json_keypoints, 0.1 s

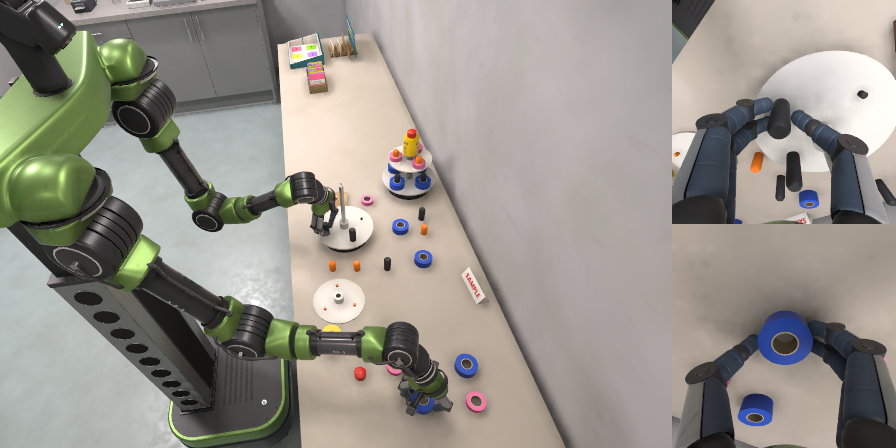R 669 -418 19, 0 0 -100, -78 63 0, 51, tips 0 -34 146, 12 34 147, -12 33 147. L 499 151 69, 0 -3 -100, 70 72 -2, 19, tips 0 17 143, 12 -20 146, -12 -18 146. Base. Camera 486 -746 1044, 3 68 -73, 99 -13 -7
{"right": {"points": [668.7, -418.4, 139.5, 696.5, -440.5, 19.5, 641.3, -396.0, 19.4], "thumb": [0.0, -34.5, 145.7], "index": [11.5, 33.7, 146.8], "middle": [-11.5, 33.3, 146.5]}, "left": {"points": [498.2, 155.0, 189.1, 512.1, 164.8, 68.7, 485.2, 137.1, 69.6], "thumb": [0.0, 16.6, 143.3], "index": [11.5, -20.2, 145.9], "middle": [-11.5, -18.2, 146.1]}, "base": [0.0, 0.0, 0.000]}

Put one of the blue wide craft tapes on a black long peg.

{"right": {"points": [669.0, -418.9, 139.0, 690.6, -436.1, 19.0, 647.7, -401.5, 19.0], "thumb": [0.0, -29.5, 144.2], "index": [11.5, 29.2, 145.8], "middle": [-11.5, 29.9, 145.5]}, "left": {"points": [498.2, 154.5, 203.8, 516.3, 168.5, 83.4, 481.2, 132.3, 84.4], "thumb": [0.0, 23.5, 144.2], "index": [11.5, -22.5, 145.9], "middle": [-11.5, -23.4, 146.1]}, "base": [0.0, 0.1, 0.000]}
